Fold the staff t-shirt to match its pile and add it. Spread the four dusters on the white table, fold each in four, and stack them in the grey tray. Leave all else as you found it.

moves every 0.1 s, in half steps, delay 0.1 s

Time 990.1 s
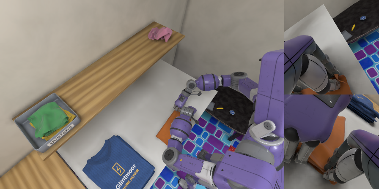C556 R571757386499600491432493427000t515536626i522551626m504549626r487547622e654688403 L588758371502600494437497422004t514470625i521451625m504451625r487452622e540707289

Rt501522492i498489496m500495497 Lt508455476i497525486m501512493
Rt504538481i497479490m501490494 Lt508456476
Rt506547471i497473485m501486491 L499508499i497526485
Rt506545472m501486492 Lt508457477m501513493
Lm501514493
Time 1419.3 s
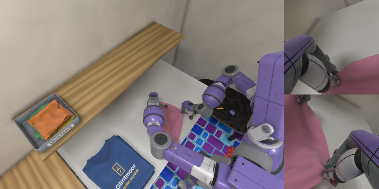C556 R574742376495600501457497590000t516537625i522551626m503551626r487547622e638674405 L522741395504599511498511401000t516465624i521452625m504454625r488453621e519671296

R487436512511484506500e510462510 L481444477501490499500
R483440514507482504500e514458512 L477446473501488499500
R480442516504478504500e524458511 L474446472503484500500
R477444519504476504500e527458508 L472448471504482502500
R474446522504476504500 L470446471506484500500
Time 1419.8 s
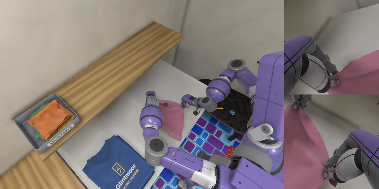C556 R570726379490599507443488582000t516537625i522551626m503551626r487547622e642665407 L516727388503599512509512401000t516465624i521451625m504454625r488453621e513661287

R470448523504476504500 L467446468506484500500
R467450526503476503500 L465450469506482500500e485470459
R465448527504476504500 L467448471504482502500
R465452527504478504500 L471452472504482502500
R464452529504478504500 L472452471504480502500
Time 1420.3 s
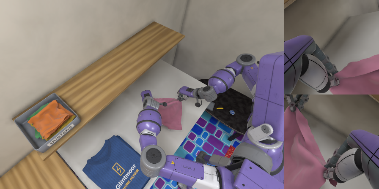C556 R562713385485599508428483567000t516537625i522551626m503551626r487547622e649656408 L508713381500598518524517404000t516465624i521452625m504454625r488453621e509653276

R463454527503478506500 L472456471504480502500
R458454529503478506500 L471456472504480502500
R457458527503478506500e499476499 L474458475506478503500
R454458527503478506500 L475458474506478503500
R454458527503478506500 L478460474506478503500
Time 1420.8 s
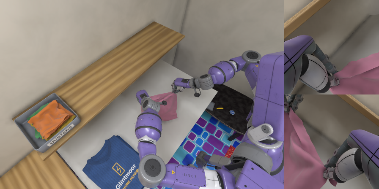C556 R552701393479598508417478551000t517537625i522551626m503551626r487547622e651650408 L501701374495597522541522411000t516465624i521451625m504454625r488453621e507649267

R453458529503480506500 L478458477504478502500
R453458529504480507500 L481460480504480502500
R455460526503480506500 L484460480504480504500
R453458526503482506500 L486460480504480504500e500480483
R453460526501484507500e472476496 L488460481503482503500
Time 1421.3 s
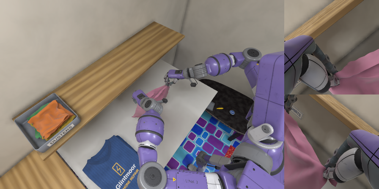C556 R539690400474596506410473534000t517537625i522551626m503551626r487547622e647646408 L495690368488596525556527422000t516465624i521451625m504454625r488453621e507647261

R454462524501484507500e472480496 L489462483503482503500
R461468520501486504500i496471484e475484497 L492468488503484503500
R470478515500490503500 L496480493501488501500
R484488507500494503500 L497488497501494501500
R496496504501498501500
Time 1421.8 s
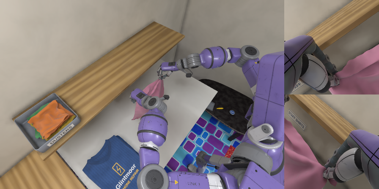C556 R528682405469595503407470522000t517538625i521551626m503551626r487547622e641641407 L492682364482595525566531432000t516465624i521451625m504454625r488453621e507642260

hold
hold
hold
hold
hold
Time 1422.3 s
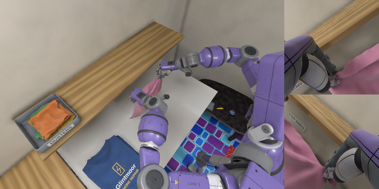C556 R528681406469595503407469521000t517538625i521551626m503551626r487547622e640641407 L492681364482595526567531432000t516465624i521451625m504454625r488453621e507642260

hold
hold
hold
hold
hold
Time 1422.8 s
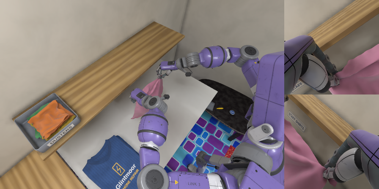C556 R528681405469595503407469521000t517538625i521551626m503551626r487547622e640641407 L492681364482595526567531432000t516465624i521451625m504454625r488453621e507642260

hold
hold
hold
hold
hold
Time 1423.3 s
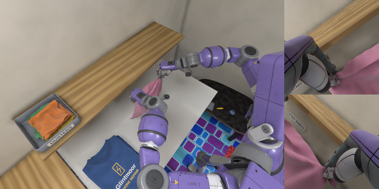C556 R528681406469595503407469521000t517538625i521551626m503551626r487547622e640641407 L492681364482595526567531432000t516465624i521451625m504454625r488453621e507642260

hold
hold
hold
hold
hold
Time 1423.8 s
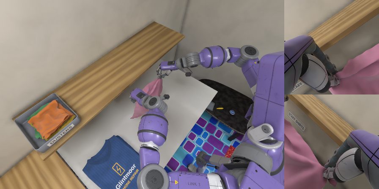C556 R528681406469595503407469521000t517538625i521551626m503551626r487547622e640641407 L492681364482595526567531432000t516465624i521451625m504454625r488453621e507642260

hold
hold
hold
hold
hold
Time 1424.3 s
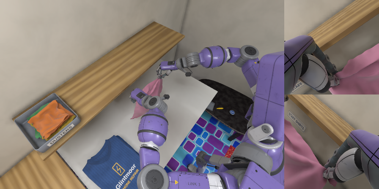C556 R528681405469595503407469521000t517538625i521551626m503551626r487547622e640641407 L492681364482595526567531432000t516465624i521451625m504454625r488453621e507642260

R501500501 L500500497
R503500503 L497500494
R504500504 L494500494
R506500506 L494500494
R507500507 L494500494
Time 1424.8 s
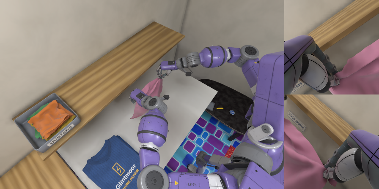C556 R528681406469595503407469521000t517538625i521551626m503551626r487547622e641641407 L492681363482595526567531432000t516465624i521451625m504454625r488453621e507642259

R506500506 L494500494
R506500506 L494500494
R504500504 L494500494
R503500506
hold
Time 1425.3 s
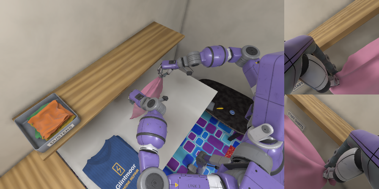C556 R530681407469595503407469521000t517538625i521551626m503551626r487547622e642642407 L490681362482595526567531432000t516465624i521451625m504454625r488453621e507643257

hold
hold
hold
hold
hold
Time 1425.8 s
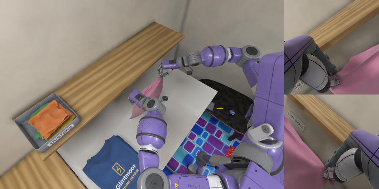C556 R530681408469595503407469521000t517538625i521551626m503551626r487547622e642642407 L490681362482595526567531432000t516465624i521451625m504454625r488453621e507643257

hold
hold
hold
hold
hold
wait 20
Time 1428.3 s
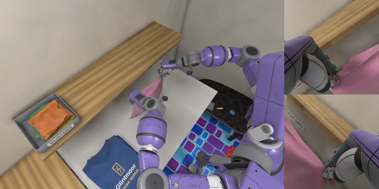C556 R530681408469595503407469521000t517538625i521551626m503550626r487547622e642642407 L490681362482595526567531432000t516465624i521451625m504454625r488453621e507643257

hold
hold
hold
hold
hold
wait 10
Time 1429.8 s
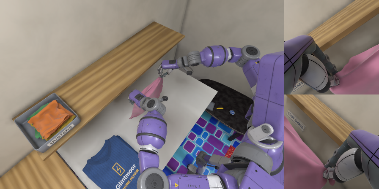C556 R530681408469595503407469521000t517537625i521551626m503550626r487547622e642642407 L490681362482595526567531432000t516465624i521451625m504454625r488453621e507643257

hold
hold
hold
hold
hold
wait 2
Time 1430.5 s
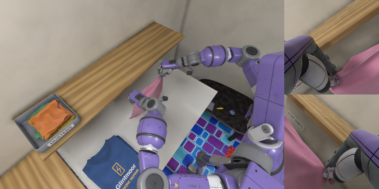C556 R530681408469595503407469521000t517537625i521551626m503550626r487547622e642642407 L490681362482595526567531432000t516465624i521451625m504454625r488453621e507643257

hold
hold
hold
hold
hold
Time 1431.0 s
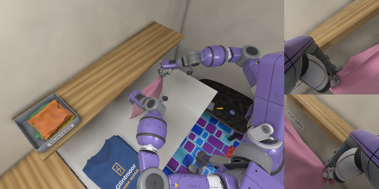C556 R530681408469595503407469521000t517537625i521551626m503550626r487547622e642642407 L490681362482595526567531432000t516465624i521451625m504454625r488453621e507643257

hold
hold
hold
hold
hold
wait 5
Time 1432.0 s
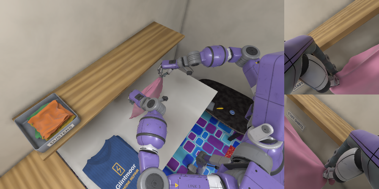C556 R530681408469595503407469521000t517537625i521551626m503550626r487547622e642642407 L490681362482595526567531432000t516465624i521451625m504454625r488453621e507643257

hold
hold
hold
hold
hold
hold
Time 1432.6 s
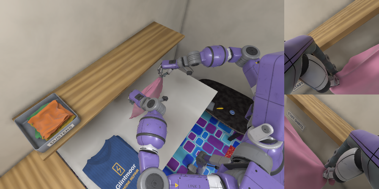C556 R530681408469595503407469521000t517537625i521551626m503550626r487547622e642642407 L490681362482595526567531432000t516465624i521451625m504454625r488453621e507643257

hold
R496510504 L494510503
R488522508 L488522508501500501500
R486538511500502503500 L486536514503498503500
R487544510501502504500 L487542512
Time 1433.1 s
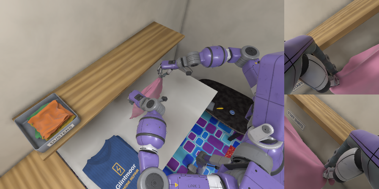C556 R529683409469595503407469521000t517537625i521551626m503550626r487547622e641643408 L489683362481595526566532432000t516465624i521451625m504454625r488453621e507644258

R496544504 L496542504
R504538496 L506538494
R519534485499502499500 L519536482e499512487
R529532475499502496500e521508502 L529532475497500497500
R535530470499500493500e521504502 L533530471494500494500
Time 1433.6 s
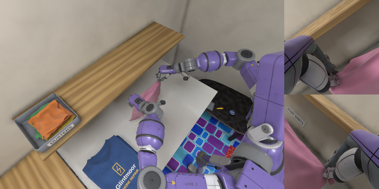C556 R529694409468595503408468522000t517537625i521551626m503550626r487547622e641648408 L489694363480594527567533433000t516465624i521451625m504454625r488453621e506649258

R533530471497500491500e517502500 L533530471493500493500
R533530471497500489500 L533530471492500491500
R532526473497500489500 L532524473492502491500
R532528473497498489500 L532528473492504491500
R532526473496500490500 L530528474493502493500
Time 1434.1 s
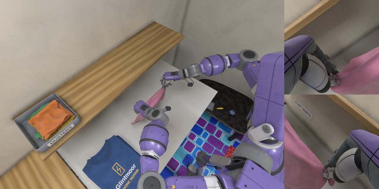C556 R537701401475597502406475523000t517537625i521551626m503550626r487547622e646649408 L498701355486597521568525431000t516465624i521451625m504454625r488453621e507650254

R530528471497500491500 L530530474494502494500
R530530474499500493500 L532530475496502496500
R529532475 L530530474494502497500
R529532475499500496500 L529532475494502497500
R529534475497500494500 L529534475496504496500
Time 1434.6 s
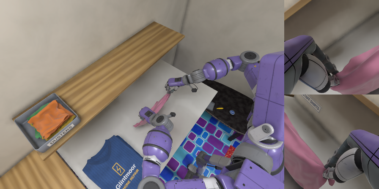C556 R545708394481598500405481524000t517537625i521551626m503550626r487547622e650652408 L506708348491598517568519429000t516465624i521451625m504454625r488453621e507653250

R529534475499500493500 L527534477e502510487
R529536475 L528534474497502497500
R527534477499498496500 L527534477496502496500
R527534477497498494500e507510499 L527534477496502496500
R527536477e507508499 L527536477496502496500
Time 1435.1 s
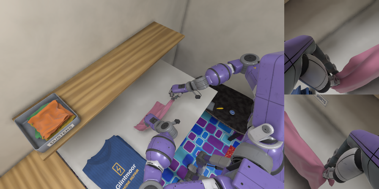C556 R553717388485599499404486523000t517537625i521551626m503550626r487547622e653656408 L514717342494599514567514427000t516465624i521451625m504454625r488453621e507657247

R529536475499500496500 L527536477496502498500
R529536475499500496500 L529536475496504498500
R527534477 L529534475499504499500
R529536475501500501500 L528536474503504500500
R527534477503500506500 L527536477506504503500
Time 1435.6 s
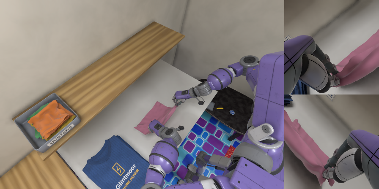C556 R560727381489599498403489523000t517537625i521551626m503550626r487547622e656660407 L521727336497599511565511425000t516465624i521451625m504454625r488453621e508662244

R529536475501500507500 L527536477504504504500e506522486
R530538477500500506500 L529536475504504504500e506522489
R529536478501500504500 L527536477504504504500
R527538477501500504500 L529538475504504504500
R527536477503500506500 L526536475506504503500
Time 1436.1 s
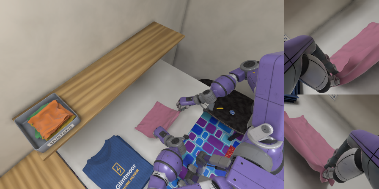C556 R568736375484599499404484523000t517537625i521551626m503550626r487547622e661667406 L528736329494599516562516423000t516465624i521451625m504454625r488453621e510669241

R529536478503500506500 L526536475504504502500
R530536477501500504500 L526536475503504503500
R529538475500500503500e513520490 L527538477503502503500
R527538477e509518492 L527536477
R526536478e509520492 L527536477
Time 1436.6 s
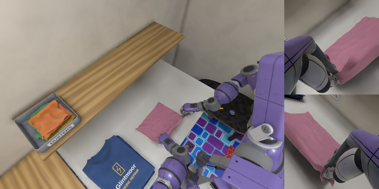C556 R575745369479598501405480523000t517537625i521551626m503550626r487547622e666674403 L535745323492598519559521422000t516465624i521451625m504454625r488453621e513676237

R527536477e509522492 L527536477
R523528481e507516493 L520530481
R516522485 L516522485
R507512493 L507510493
L503504497
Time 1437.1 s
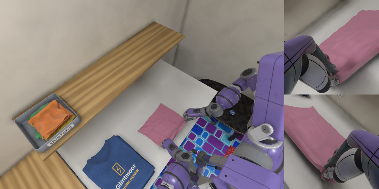C556 R581753364479598501405479523000t517537625i521551626m503550626r487547622e668679401 L541753318491598520559521422000t516465624i521451625m504454625r488453621e515681236

R501500501
hold
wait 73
Rt504546473i496472485r500501500 Lt505459477i496526485r500499500
R501500499t502533484i498483492m501495496r500506500 L501500499t503470486i498515492m500503496r499493501
R503500500t499506496i499503498m500509499r499514501 Lt500493497i499495499m500488499r499486501
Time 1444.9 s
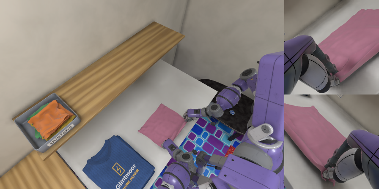C556 R581754364479598501405480523000t517537625i521551626m504550626r487547622e668679401 L541754318492598520559521422000t516465624i521451625m504454625r488453621e515682235

R504500499t498489499i499516500m500516500r500516500 L502500496t499509501i500483501m500480501r499482501
R504500499t498486499i500519500m500516500r500516500 L500500494t499512501i500480500m501482500r501488500
R506500497499500499500t498484501i500516500m501512501r501510499 L504500493499500499500t499514502i500484500m501486501r501490499
R507498496499500496500t499493500i500505499m500505500 L506500492496500498500t500506500i500494499m500495500
R509498495499500493500t500499500m500501500 L507498490494500497500t500501500i500501500e496492504
